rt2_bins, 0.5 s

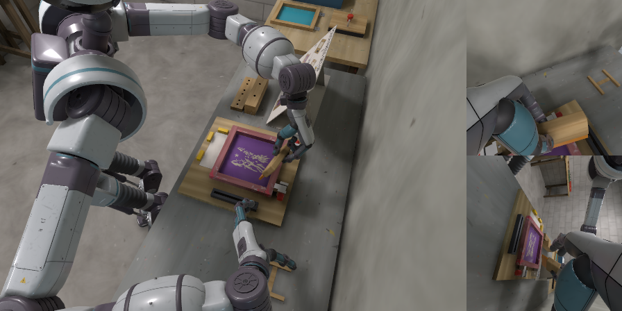R 383 -587 214, 77 16 -62, -21 98 0, 119, tips 21 -37 138, 30 151 138, 6 152 139. L 542 -353 184, -54 0 -84, -58 72 37, 6, tips 21 -39 153, 24 -75 155, 9 -56 79. Base. Camera 184 -818 997, 21 53 -82, 93 -37 0

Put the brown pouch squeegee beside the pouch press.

0 126 126 129 128 130 129 0 128 128 128 128 128 128 128 128 128 93 123 127 108 112 62 255 128 128 128 128 128 128 128 128 128 128 128 128
